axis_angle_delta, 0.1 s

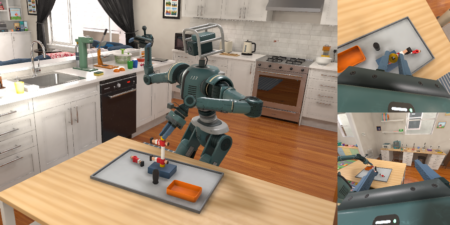R 298 -358 557, 67 73 -7, 73 -65 21, 110. L 480 360 207, 64 -6 -76, -10 -99 -1, 25. Base. Camera 1136 1557 792, -47 -82 -32, -87 48 4

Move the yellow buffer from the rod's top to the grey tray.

right position: 0.0 0.0 0.0
left position: -0.2 0.0 2.9; rotation: 0.00 0.00 -1.00 0.5; gripper: 2.0
base: 0.0 0.0 0.0
